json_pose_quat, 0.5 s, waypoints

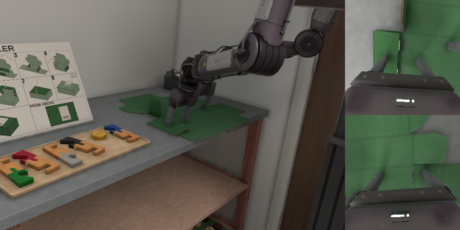R 504 -96 16, 17 0 -98, -2 -100 0, 110. L 457 97 25, 27 0 -96, -3 -100 -1, 80. Base. Camera -249 976 422, 60 -73 -32, -75 -66 8
{"right": {"position": [0.504, -0.096, 0.016], "rotation": [0.001, 0.996, -0.010, 0.088], "gripper": 0.110}, "left": {"position": [0.457, 0.097, 0.025], "rotation": [0.002, -0.991, 0.015, -0.134], "gripper": 0.080}, "base": [0.000, 0.000, 0.000]}

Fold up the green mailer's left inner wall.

{"right": {"position": [0.502, -0.096, 0.007], "rotation": [0.001, 0.996, -0.014, 0.088]}, "left": {"position": [0.463, 0.150, 0.094], "rotation": [-0.002, -0.992, 0.014, -0.128]}}
